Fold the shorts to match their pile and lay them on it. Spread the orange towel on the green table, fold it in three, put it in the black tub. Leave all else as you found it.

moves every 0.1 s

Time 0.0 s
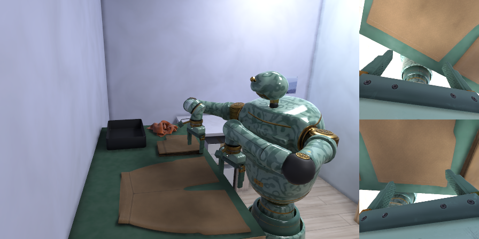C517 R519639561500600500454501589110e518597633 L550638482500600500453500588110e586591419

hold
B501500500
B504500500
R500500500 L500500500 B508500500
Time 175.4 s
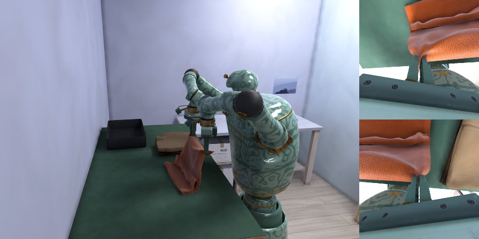C517 R515621569498600502450498587004e517553640 L527621515499600498513502599006e554548451

R487472500499505504500e513486502 L486473494499496505500
R487472500499505505500 L485472494499496505500e506497498
R487472500499506505500 L485472493498496504500e504498498
R486472500500506505500 L485473493498495505500e503498499
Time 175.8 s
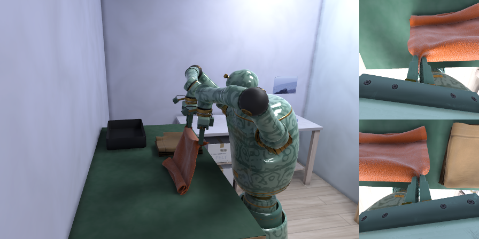C517 R509609568492600499457498590004e522548641 L520609513492600498507502600006e557546450

R486473500500505505500e507492499 L485473494499495505500e503499499
R486473500500505505500e503497500 L485473493499496505500e504496501
R485473501500506505500e503496499 L485473493499496505500e502497502
R485472501499506505500e505493498 L485473494499496505500e501497503
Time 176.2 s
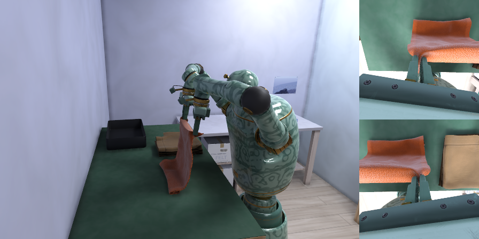C517 R503597567486599497464498593005e524546640 L514597511485599498501502600006e558546450

R486472500499506506500e503495497 L485473493498495505500e503494505
R486472501500506506500e502496496 L485473493498495505500
R485473501500505505500e505493495 L485472494499495506500e501495505
R485472501499505506500 L485472494499495506500e500497504
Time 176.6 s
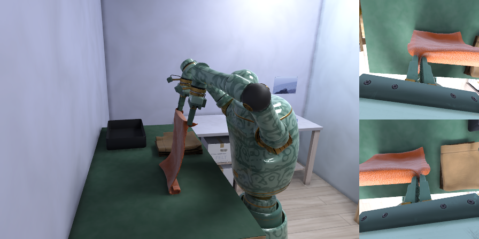C517 R497585566478597495470498595005e525543638 L507585510477597498495501600006e559544452

R485472501499505506500 L485473493499496506500
R485471501499505506500e502495493 L485472493499495506500
R484472501499505506500 L485472494499495506500
R483473501499505506500 L485473494498495506500
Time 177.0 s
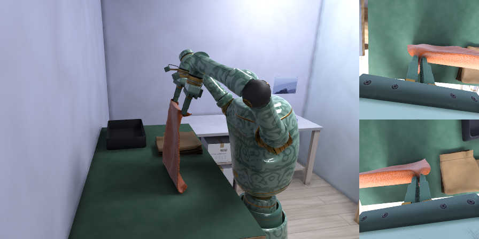C517 R491573564470595493475500597004e527541636 L500573508469595497490500600006e560541455

R484472501499505506500 L484472493498495506500
R484471501499505506500 L485471494499495506500
R483471501499505507500 L485472494499495506500
R483471501499506507500 L484472493499495506500
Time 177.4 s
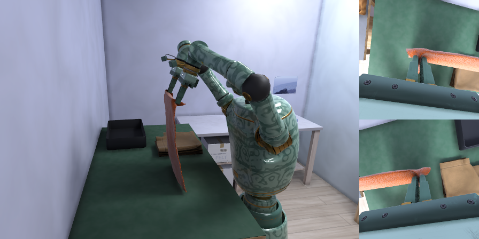C517 R484561563462592491480501598004e529537631 L494561507461592495485499599006e560537460

R483471501499506506500 L483472494499495506500
R483472501499505506500 L484472494499495507500
R484474502499505506500 L486474494499495506500
R487477502499504505500 L488478494499495505500
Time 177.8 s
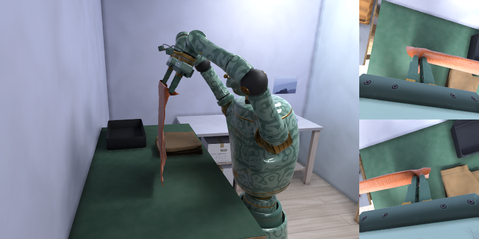C517 R477550562455589491486503599004e532534625 L487550506454588494480497598006e560534467

R490484502499503504500 L492485495499496504500
R493490503500503503500 L495490495
hold
R499497504 L500498496499498501500
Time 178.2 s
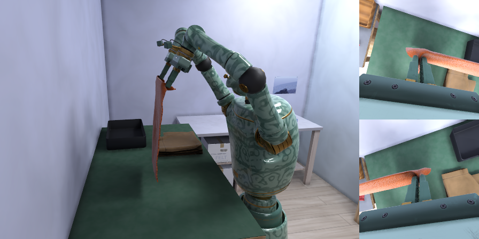C517 R474545561452587491487504599004e532533622 L484545506451587493478496598006e560533470

hold
hold
L500499496
hold
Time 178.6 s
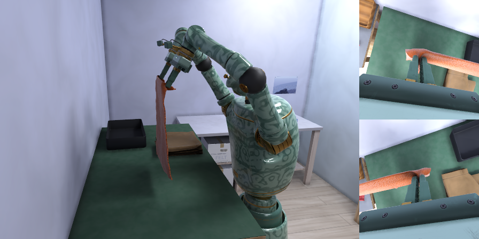C517 R474545561452587491487504599004e533533622 L484545506451587493478496598006e560533470

hold
hold
hold
hold
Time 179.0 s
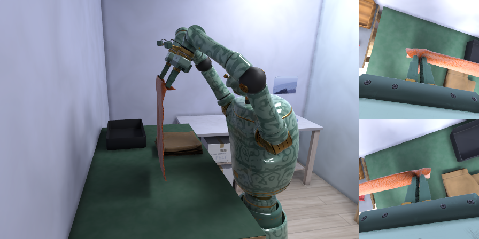C517 R474545561452587491487504599004e533533622 L484545506451587492478496598006e560533470

hold
hold
hold
hold
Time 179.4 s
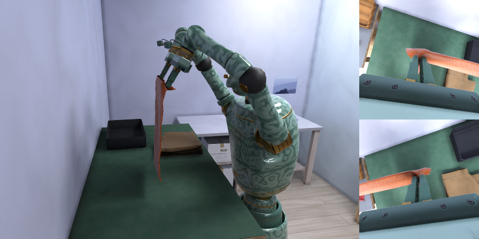C517 R474545561452587491487504599004e533533622 L484545506451587492478496598006e560533470

hold
hold
hold
hold
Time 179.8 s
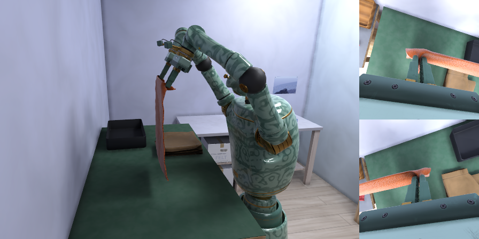C517 R474545561452587491487504599004e533533622 L484545506451587492478496598006e560533470

hold
hold
hold
hold
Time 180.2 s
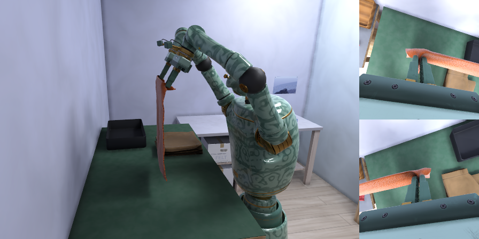C517 R474545561452587491487504599004e533533622 L484545506451587492478496598006e560533470

hold
hold
hold
hold
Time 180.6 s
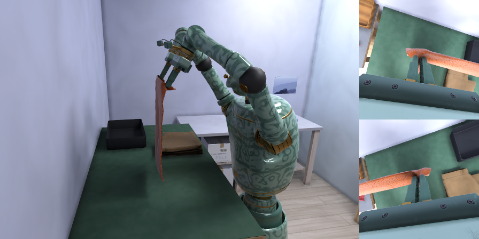C517 R474545561452587491487504599004e533533622 L484545506451587492478496598006e560533470

hold
hold
hold
hold
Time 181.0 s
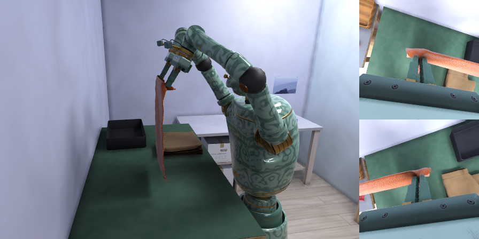C517 R474545561452587491487504599004e533533622 L484545506451587492478496598006e560533470

hold
hold
hold
hold
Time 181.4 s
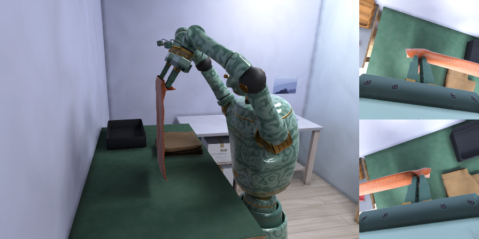C517 R474545561452587491487504599004e533533622 L484545506451587492478496598006e560533470

hold
hold
hold
hold
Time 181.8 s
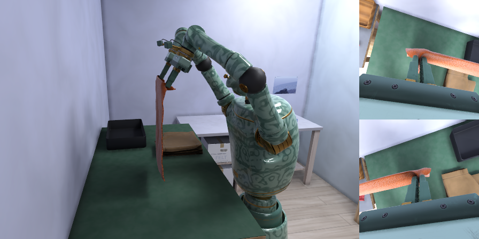C517 R474545561452587491487504599004e533533622 L484545506451587492478496598006e560533470

hold
R499499502 L500499498
R500499501 L500499500
R500499500 L500499501
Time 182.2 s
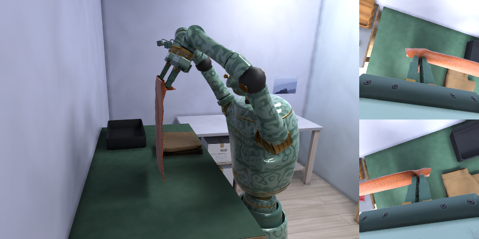C517 R474545561451587491488503599004e533533621 L484545506451587492478496597006e560533470

R501498499 L500499501
R501499499 L500499500
hold
hold
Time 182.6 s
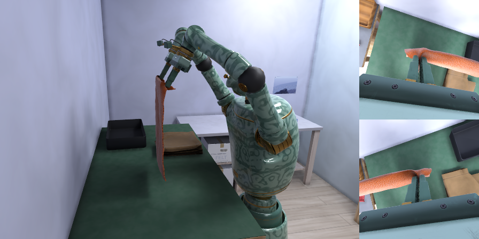C517 R474545560451587492489503599004e533533620 L484545507451587491477497597005e560532471

hold
hold
hold
hold
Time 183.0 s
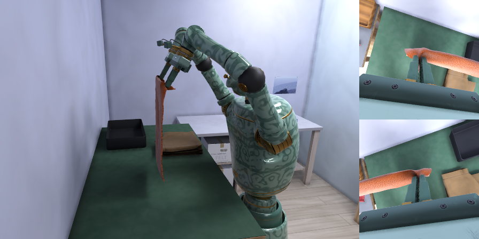C517 R474545560451587492489503599004e533533620 L484545507451587491477497597005e560532471

hold
hold
hold
hold
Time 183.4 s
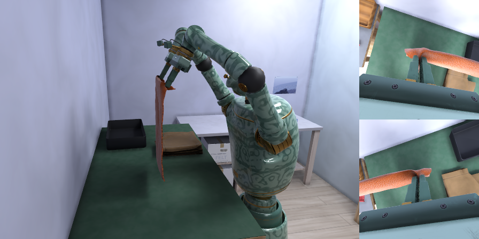C517 R474545560451587492489503599004e533533620 L484545507451587491477497597005e560532471

hold
hold
hold
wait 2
R501501501 L501502500
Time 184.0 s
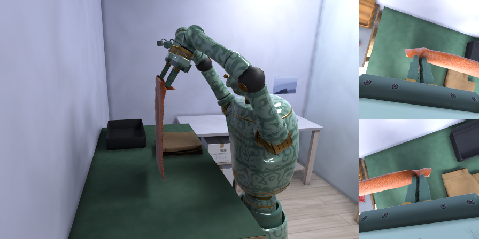C517 R474545560451587492489503599004e533533620 L484545507451587491477497597005e560532471

R501505501500500500500 L501505500500500499500
R502510501501499499500 L501510500500501498500
R503514501501499498500 L502515500499501498500
R504517500501498498500 L504518501499502498500
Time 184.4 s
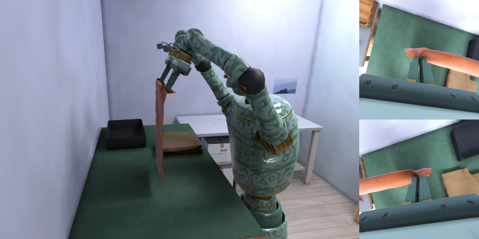C517 R475550560453588492487502599004e531534622 L484550507453588492478498598005e559534469

R506519500502497498500 L506519502499502497500
R508518501502498497500 L508518502499502496500
R510517501502498497500 L509517503499503496500
R513516502502498497500 L512516503500503497500
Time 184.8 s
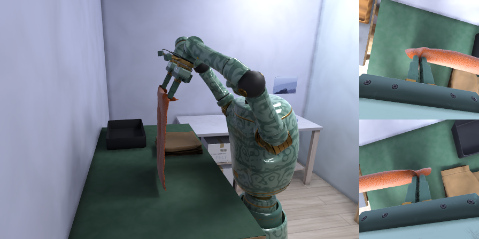C517 R478558560456590493484500599004e529536626 L487558508457590492482500598005e558536465

R515515503502498496500 L515515502500502497500
R517515503501497496500 L517514502499502496500
R518515504501497497500 L518514502499502496500
R517514504502498497500 L517515503500503496500
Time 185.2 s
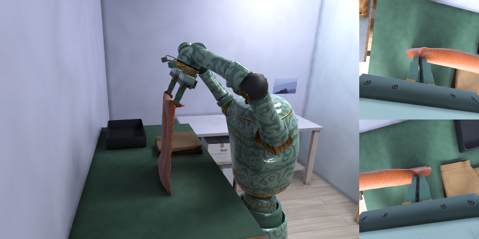C517 R485565562461592493480499598004e529538631 L494565509461592493485502599005e559537461

R517514503502498496500 L517515503500503496500
R517514502502498496500 L517514502500502496500
R516514503501498497500 L517514503500502496500
R516514503501498497500 L517514503500502496500e497507492
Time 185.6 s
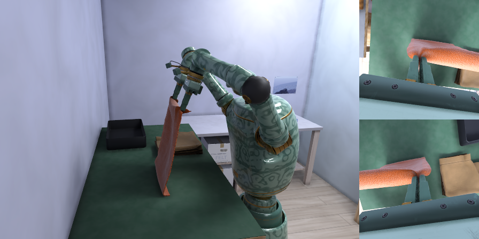C517 R492571563465594494477498597004e528539634 L501572510466594494489502599005e560539457

R517514503502497497500 L516514503499502497500e494510491
R517514503502498497500 L516513502499502497500
R517514503501498496500 L517513502500502496500
R517513503501498496500 L518513503500502496500
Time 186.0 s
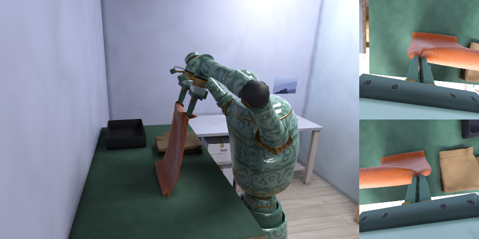C517 R499578564470595495473497596004e527541637 L508578512470595494492503600005e559542454

R516513504501498497500 L517514503500502496500
R517513503501498497500 L516514502500502497500
R517514503501498496500 L517513503500502497500
R517514503501498496500 L517513503500502496500
